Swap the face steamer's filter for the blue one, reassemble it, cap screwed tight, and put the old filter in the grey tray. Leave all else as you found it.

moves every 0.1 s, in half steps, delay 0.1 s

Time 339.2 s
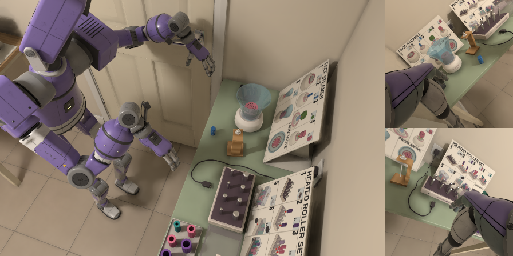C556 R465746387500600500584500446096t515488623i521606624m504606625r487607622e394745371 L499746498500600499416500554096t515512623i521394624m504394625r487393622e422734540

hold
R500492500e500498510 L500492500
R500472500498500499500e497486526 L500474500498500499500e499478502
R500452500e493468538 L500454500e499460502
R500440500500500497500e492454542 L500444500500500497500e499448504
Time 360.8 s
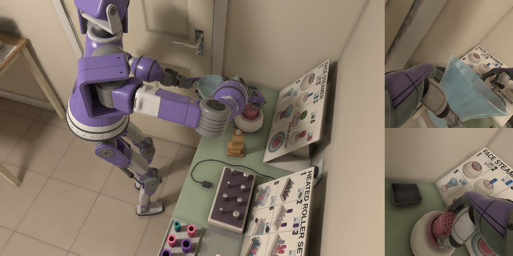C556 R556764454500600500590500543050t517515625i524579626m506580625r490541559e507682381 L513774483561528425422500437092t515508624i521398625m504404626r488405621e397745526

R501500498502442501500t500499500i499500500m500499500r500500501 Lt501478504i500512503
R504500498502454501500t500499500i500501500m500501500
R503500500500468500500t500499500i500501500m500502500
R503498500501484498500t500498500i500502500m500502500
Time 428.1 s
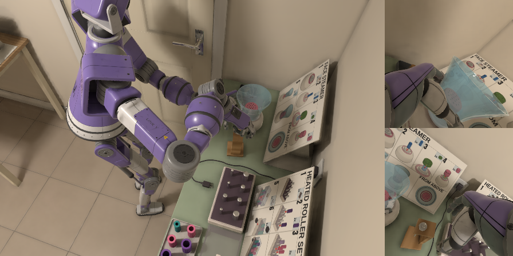C556 R534740408500600500592500461070t515504624i524589625m506590625r490541566e485685347 L554762455584520450449500414095t514510624i521397625m504403626r488404621e439746498

Lt500509496i500490495m500487497r500486497
Lt501512494i500486492m500483494r500481494
Lt500510495i500490494m500486494
Lt500505497i500496498m500493496
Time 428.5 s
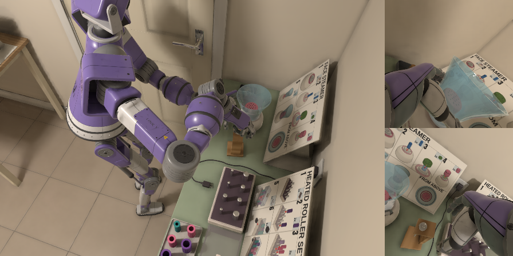C556 R534740408500600500592500461070t515504624i524589625m506590625r490541566e485685347 L554762455584520450449500414096t515518620i521387620m504390623r488390619e439746498

hold
hold
hold
hold
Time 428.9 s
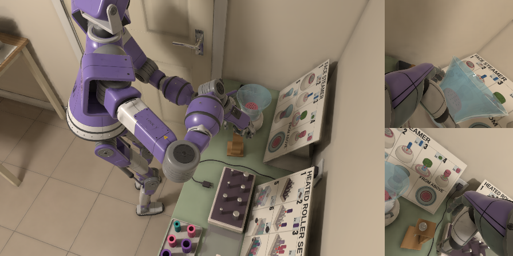C556 R534740408500600500592500461070t515504624i524589625m506590625r490541566e485685347 L554762455584520450449500414096t515522618i521383618m504383619r488383616e439746498

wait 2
L500498500
hold
L488498508
L471498517
L459496526
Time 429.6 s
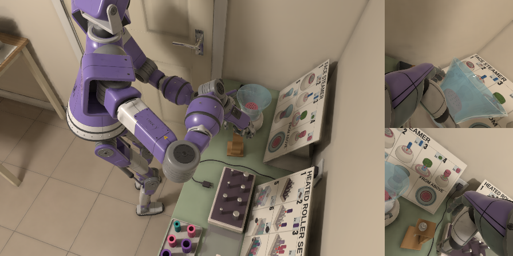C556 R534740408500600500592500461070t515504624i524589625m506590625r490541566e484685347 L552761456584520450449500414096t515522618i521383618m504383619r488383616e438747498

L456494526
L452494528
R500500500 L446494528e452508541
L436490531
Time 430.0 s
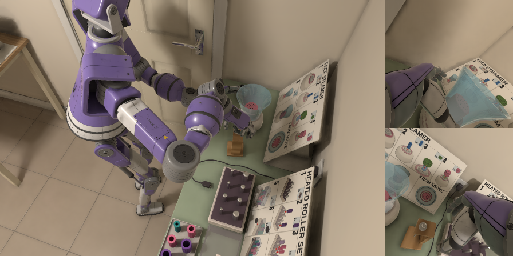C556 R534740408500600500592500461070t515504624i524589625m506590625r490541566e484685347 L544760461584520450449500414096t515522618i521383618m504383619r488383616e429749504

L428488535
L432490533
L446492526
L467494515
